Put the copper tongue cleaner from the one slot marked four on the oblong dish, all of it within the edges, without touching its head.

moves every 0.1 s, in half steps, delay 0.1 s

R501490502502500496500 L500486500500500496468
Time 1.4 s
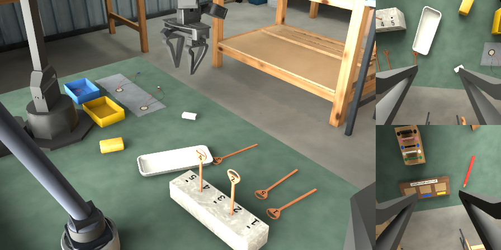C532 R599593317499600500447500585066 L498592458499600500447499585066

L504486491498500497500
L509488473494498499500
L517490445489494505500
L525494411482492513500
L529500388475490520500
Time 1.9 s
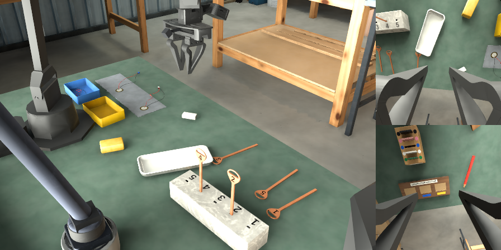C532 R599593317499600500447500585066 L500592453497600497445501584034

L532506372471488525500
L533510367470488528500
L532514365468486529500
L528514370467486530500
L525512377465486531500
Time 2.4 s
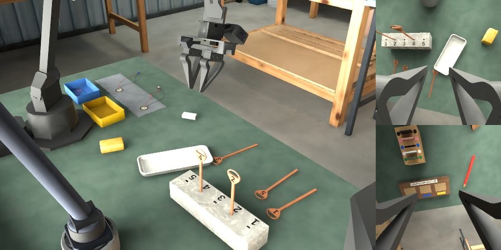C532 R599593317499600500447500585066 L505595430480596478437504577034

L521512386465486531500
L517516395465486531500
L515520403464486529500
L514522409464486529500
L512526420464484529500
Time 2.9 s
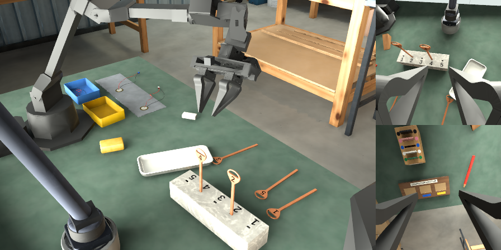C532 R599593317499600500447500585066 L509601410464582456427505568034

L510532433465484531500
L507534444467482530500
L507532454467484530500
L501528464471486525500
L498526473478490518500
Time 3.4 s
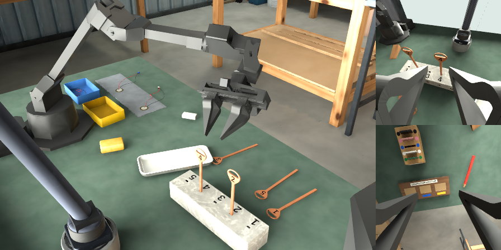C532 R599593317499600500447500585066 L510608398454562436420502560034

L498518482486492511500
hold
hold
L501494497
hold
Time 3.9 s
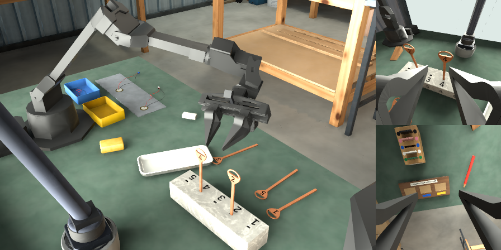C532 R599593317499600500447500585066 L510612395453554430417500557034

hold
L501492497
L494484494501500494500
L488482488506500494500
L481502481511500495500
L477520474515500498500
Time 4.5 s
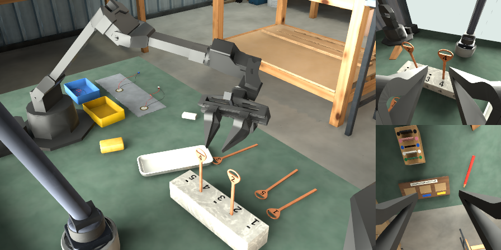C532 R599593317499600500447500585066 L509614395452554431417499556034

L474538474513500499500
L474550474510500501495
L477548474
L481540477500500500495
L484528482
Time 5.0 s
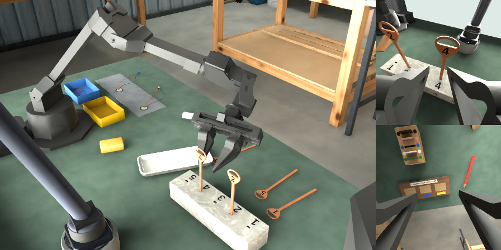C532 R599593317499600500447500585066 L505623391451559436418493556029

L489516486497500499495
hold
L496498493498498501496
hold
L500494496497498499495
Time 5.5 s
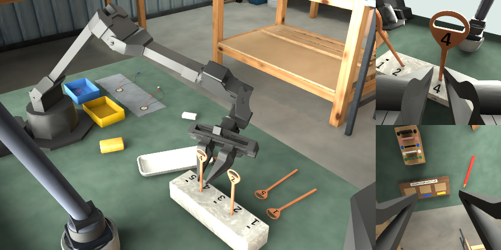C532 R599593317499600500447500585066 L502628389451559436418493556016

L500492496
L500492496499500498497
hold
L501490494498500497497
hold
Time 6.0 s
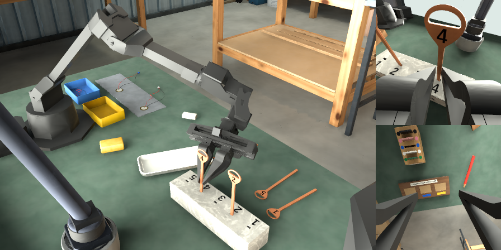C532 R599593317499600500447500585066 L502628389450559436418492556009

hold
hold
L503490493498498497497
L503490493498498497505
hold
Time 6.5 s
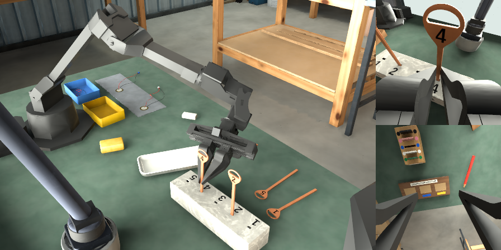C532 R599593317499600500447500585066 L502628389450559436418492556006

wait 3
L506456491495498491500
L510426489494500487500
L512408488
L510390489
L506374491
L504372495
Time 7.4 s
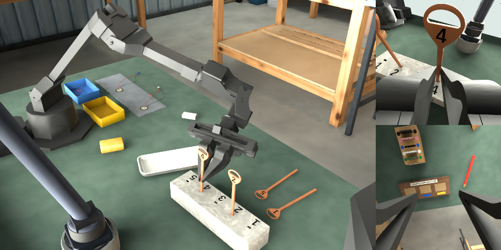C532 R599593317499600500447500585066 L502626389450559437418490556006

L502382496
L502396496
L502412496
hold
hold
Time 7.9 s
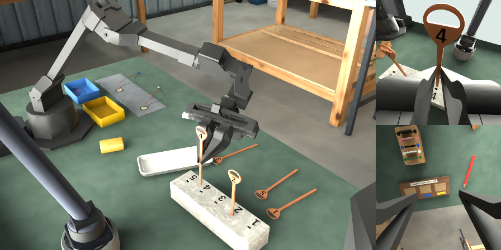C532 R599593317499600500447500585066 L502615389451560437418492556006

hold
L503436498495500484500
L502430499497504480500
L502424503504508472500
L501424506509512461500
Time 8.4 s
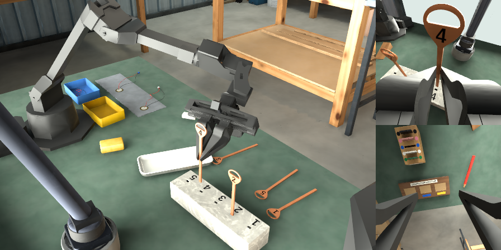C532 R599593317499600500447500585066 L502613389451560437418492556006

L497426514515516456500
L493430519518518453500
L491436524520520452500
L490444530522520451500
L489450535522520451500
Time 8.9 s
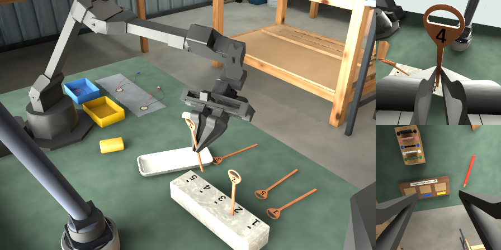C532 R599593317499600500447500585066 L501609392459576450423501564006

L488454538520520452500
L486458542520520452500
L485462544520520452500
L485468544520520452500
L485472547520520452500
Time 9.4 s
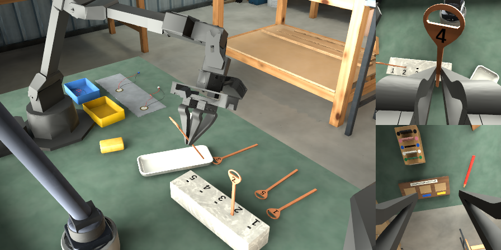C532 R599593317499600500447500585066 L499609400475592469434507575006

L486478549520520452500
L487482548520520452500
L489486547520520452500
L489490547520520452500
L489494547521520454500
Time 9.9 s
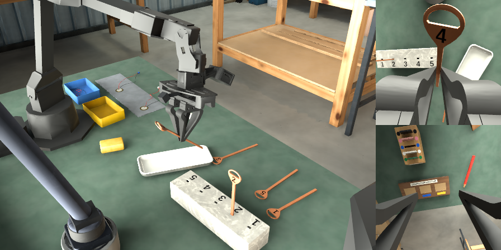C532 R599593317499600500447500585066 L496612410497599487447509585006

L489496547521520454500
L491500546521518454500
L491502546521518454500
L493504542521520454500
L494504536521522454500
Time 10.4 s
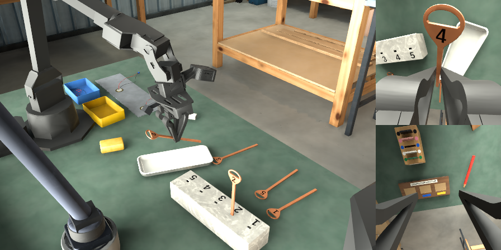C532 R599593317499600500447500585066 L494617419521598503460506592006

L496506531521524454500
L496510524521524454500
L495524519521524459500
L496536512523524465500
L496532505518520472500
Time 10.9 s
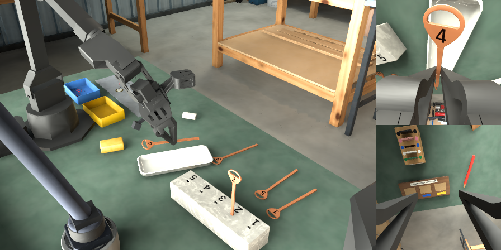C532 R599593317499600500447500585066 L493624426547587514473499596006

L497530499515516482500
hold
hold
hold
hold
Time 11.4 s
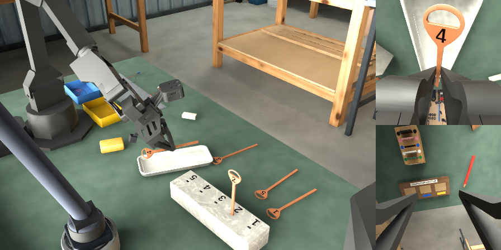C532 R599593317499600500447500585066 L493629427559579517481493598006

hold
L503506501499502498500
L507512500498504497500
L513522502497506495500
L516528499499506494500
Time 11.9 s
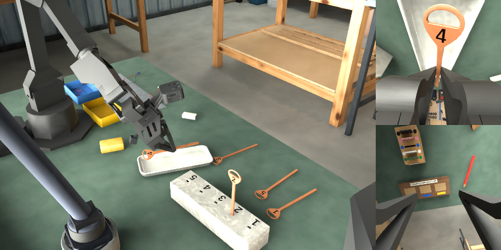C532 R599593317499600500447500585066 L493630427560579516482494598006

L514532500
L510532501501504497500
L507524503
L502516503500502500510
L501510502
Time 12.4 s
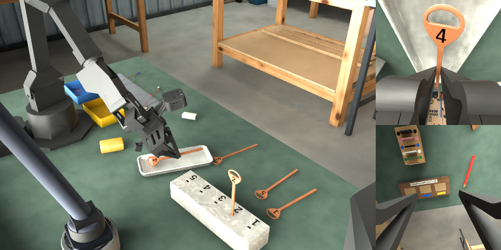C532 R599593317499600500447500585066 L495636427562577514484495599006

hold
hold
hold
hold
L505470497497500495500
L510440494495500491500
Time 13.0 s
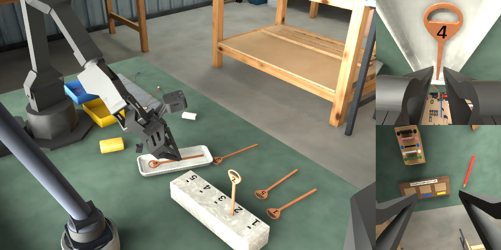C532 R599593317499600500447500585066 L495636427562577514484495599016

L512406493
L513374494492500491540
L501366509493500493540
L483370534494498494540
L462384561494496494536
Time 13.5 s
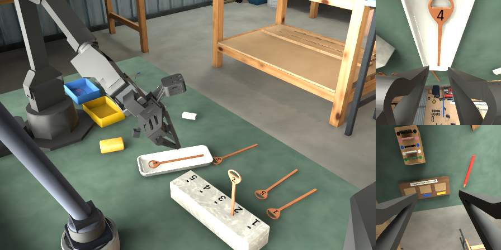C532 R599593317499600500447500585066 L495624428562577514486493599035

L448402579
L446430580495498496500
L457450567
L472468543
hold
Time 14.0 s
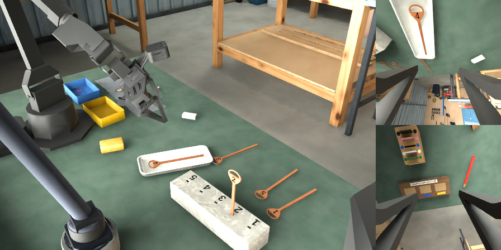C532 R599593317499600500447500585066 L487611441562577513485495599066

hold
hold
L499484506
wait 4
L499486503497500495500
hold
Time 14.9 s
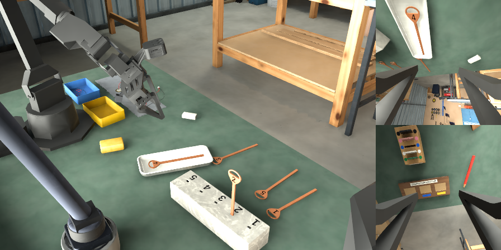C532 R599593317499600500447500585066 L485610442562577513485495599066

hold
L501484502
hold
hold
hold
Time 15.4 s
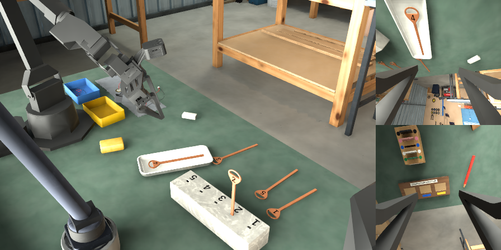C532 R599593317499600500447500585066 L485611443562577513485495599066

done
